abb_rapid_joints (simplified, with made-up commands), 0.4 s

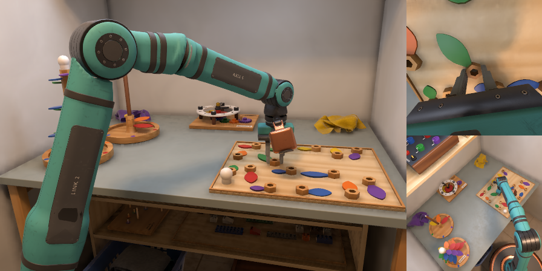R joints 44 16 96 0 68 131, 589 -509 26, 0 0 -100, 9 -100 0, 32. Base. Camera -456 -512 456, 93 22 -31, 21 -98 -4
MoveAbsJ [43.8,15.8,96.4,-0.2,67.6,131.2], v10, fine, tool0;
g_MoveTo 31.6;
Set_base [0.0,0.0,0.0];

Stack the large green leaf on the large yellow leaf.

MoveAbsJ [43.2,14.8,95.2,-0.2,69.8,131.8], v30, fine, tool0;
g_MoveTo 29.8;
Set_base [-0.1,-0.1,0.0];
